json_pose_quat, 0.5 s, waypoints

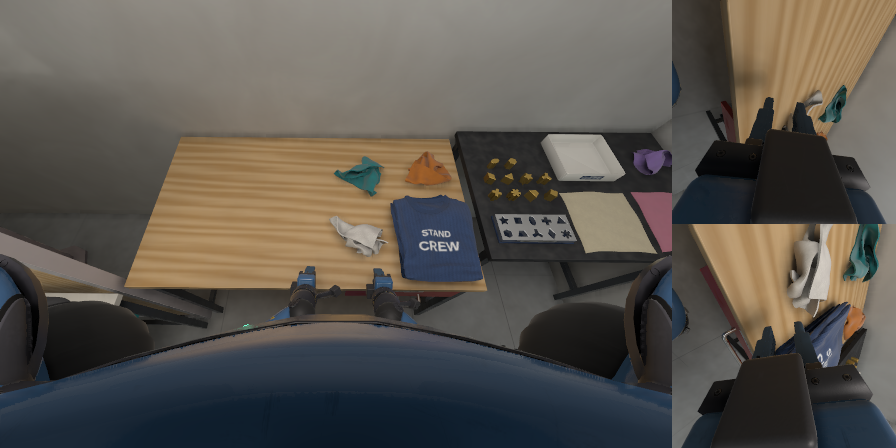R 328 -135 903, 67 -2 -74, 74 -2 67, 30. L 335 86 903, 67 -2 -75, 74 -2 67, 30. Base. Head 0 63. Camera 95 3 1743, 45 0 -89, 0 -100 0
{"right": {"position": [0.328, -0.135, 0.903], "rotation": [0.257, 0.669, 0.651, 0.249], "gripper": 0.030}, "left": {"position": [0.335, 0.086, 0.903], "rotation": [0.255, 0.669, 0.652, 0.250], "gripper": 0.030}, "base": [0.000, 0.000, 0.000], "head": [0.001, 1.098]}

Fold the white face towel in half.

{"right": {"position": [0.328, -0.137, 0.903], "rotation": [0.256, 0.669, 0.651, 0.251]}, "left": {"position": [0.334, 0.085, 0.903], "rotation": [0.254, 0.669, 0.651, 0.251]}, "base": [0.004, 0.046, -0.003]}
